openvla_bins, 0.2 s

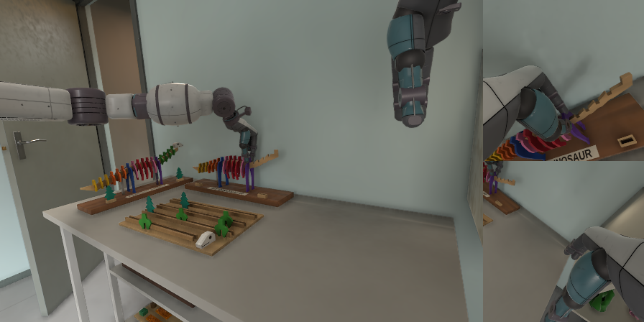R 233 -69 351, 6 98 18, 51 -19 84, 119, tips 21 -14 152, 30 130 154, 6 130 155. L 31 -13 1023, 8 98 18, -52 20 -83, 3, tips 22 -40 153, 24 -72 155, 9 -56 79. Base. Camera 338, -6 -98 -18

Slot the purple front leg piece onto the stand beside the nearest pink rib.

128 128 128 128 128 128 255 128 128 128 128 128 128 128 128 128 128 126 127 128 128 128 7 128 128 128 128 128 128 128 128 128 128 128 128
